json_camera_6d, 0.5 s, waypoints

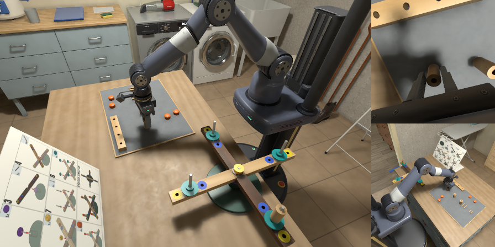R -166 -6 886, -2 74 68, -47 -60 65, 34. Base. Camera 636, 2 -74 -67
{"arm": {"position": [-0.166, -0.006, 0.886], "rotation": [-0.884, 0.305, -0.354, -0.467, -0.603, 0.646], "gripper": 0.034}, "base": [0.000, 0.000, 0.000]}

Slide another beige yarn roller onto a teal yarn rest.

{"arm": {"position": [-0.166, -0.010, 0.882], "rotation": [-0.884, 0.304, -0.354, -0.467, -0.603, 0.647], "gripper": 0.000}, "base": [0.000, 0.000, 0.000]}
